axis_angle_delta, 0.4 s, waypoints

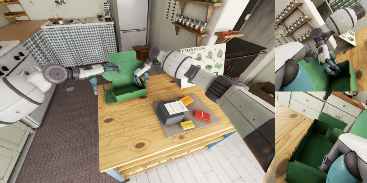R 798 -171 43, -14 5 -99, -5 100 6, 4, tips 21 28 152, 29 52 151, 7 54 151. L 718 48 177, 18 -41 -89, -41 79 -45, 119, tips 21 36 138, 30 -150 140, 6 -150 140. Base. Head -13 45. Camera 221 -18 573, 69 -16 -71, -22 -97 0

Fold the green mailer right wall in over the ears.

right position: 0.0 0.0 -0.2; rotation: 0.97 0.24 -0.06 0.2; gripper: 0.0; thumb: 0.1 2.6 -0.7; index: -0.1 -1.2 -0.6; middle: 0.1 -0.9 -0.6
left position: 0.0 -1.2 1.3; rotation: 0.37 -0.56 -0.74 17.3; thumb: -0.1 0.1 -0.1; index: 0.0 0.0 0.0; middle: 0.0 0.0 0.0
base: 0.0 0.0 0.0
